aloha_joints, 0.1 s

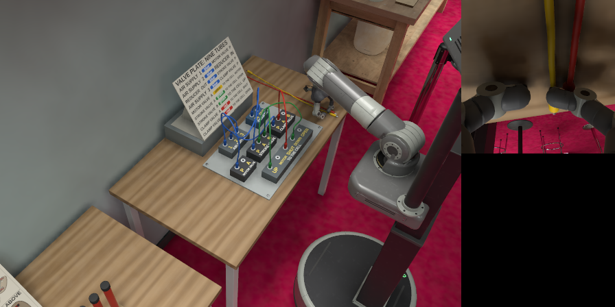R joints 10 76 -46 73 13 75 25, 489 -401 850, -38 -4 -92, -15 -98 11, 15, tips 0 -20 158, 30 124 157, 0 18 159, -30 124 158. Torso joints 860. Base. Camera -70 1207 2344, 39 -55 -74, -81 -59 0
[0.179, 1.322, -0.794, 1.270, 0.222, 1.312, 0.431, 0.10, 0.000, -0.020, 0.158, 0.030, 0.124, 0.157, 0.000, 0.018, 0.159, -0.030, 0.124, 0.158, 0.860, 0.000, 0.000, 0.000]

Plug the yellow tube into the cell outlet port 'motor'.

[0.181, 1.323, -0.793, 1.267, 0.222, 1.313, 0.431, 0.12, 0.000, -0.020, 0.158, 0.030, 0.125, 0.157, 0.000, 0.021, 0.161, -0.030, 0.125, 0.157, 0.860, 0.000, 0.000, 0.000]
